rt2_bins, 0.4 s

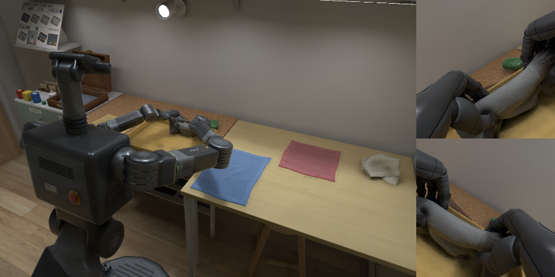R 726 -58 804, 33 27 -91, 92 14 37, 9, tips 15 32 125, 21 56 125, 4 56 125, -13 51 122, -28 52 109. L 726 58 804, 32 -28 -91, -92 14 -37, 14, tips 15 -30 125, 21 -59 126, 4 -59 126, -13 -54 122, -28 -54 109. Base. Camera -457 -681 1602, 76 36 -54, 43 -90 -1

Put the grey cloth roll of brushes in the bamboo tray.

0 122 128 124 128 126 128 240 128 128 128 128 128 128 128 128 128 128 128 128 128 128 128 122 128 123 129 124 128 255 128 128 128 128 128 128 128 128 128 128 128 128 128 128 128 128 128 128
